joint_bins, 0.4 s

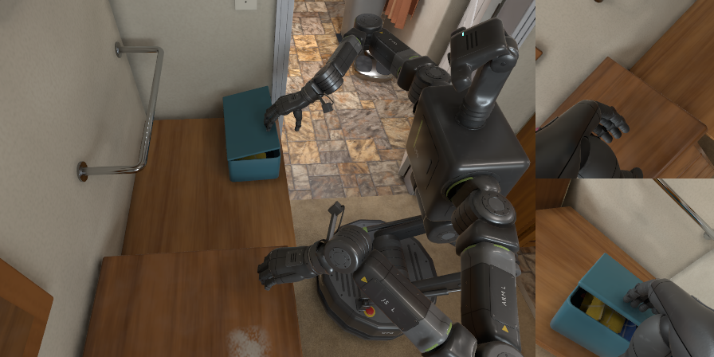R joints 96 69 -90 132 48 -65 65, 472 -228 173, 14 2 -99, 98 13 14, 85, tips 15 -3 125, 21 97 125, 4 97 125, -12 97 122, -28 97 106. L joints 100 75 -79 119 74 -71 39, 481 313 238, 0 0 -100, -99 12 0, 50, tips 15 -14 124, 21 -79 125, 4 -80 125, -13 -80 121, -27 -81 110. Torso joints 198. Base. Camera 544 628 1021, -2 -60 -80, -100 -1 3

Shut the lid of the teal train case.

132 129 118 129 127 131 131 225 128 128 128 128 128 128 128 128 128 128 128 128 128 128 128 128 128 128 128 128 128 128 133 128 128 128 128 128 128 128 128 128 128 128 128 128 128 128 128 128 128 128
